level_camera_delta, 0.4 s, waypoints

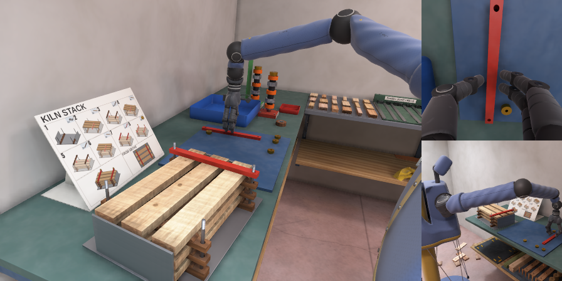R 122 467 1299, 0 100 -1, -36 -1 -93, 31, tips 0 -28 177, 15 26 178, -15 26 178. Base. Camera 1372, 2 39 92, 100 -5 0

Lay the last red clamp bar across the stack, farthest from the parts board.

R500519498500500500499t500502500i500498500m500498500 B500500500
